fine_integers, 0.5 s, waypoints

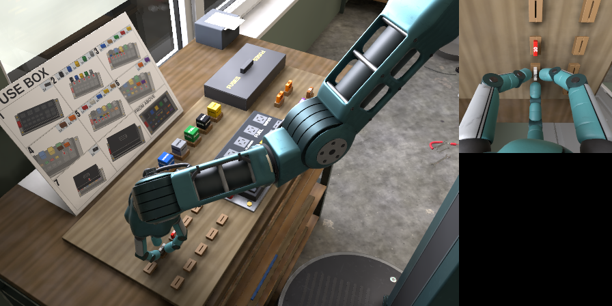R 481 268 42, 0 0 -100, -77 63 0, 15, tips 0 -16 152, 14 8 152, -14 8 152. Base. Camera 192 638 756, 25 -66 -71, -94 -35 -1
48149,26776,4161,13410,-28381,29,1479,0,-1573,15227,1351,780,15215,-1364,788,15247,0,0,0

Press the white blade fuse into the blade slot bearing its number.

48156,26741,3696,13296,-28461,14,991,0,-1473,15227,1251,680,15215,-1264,688,15247,-17,2,0
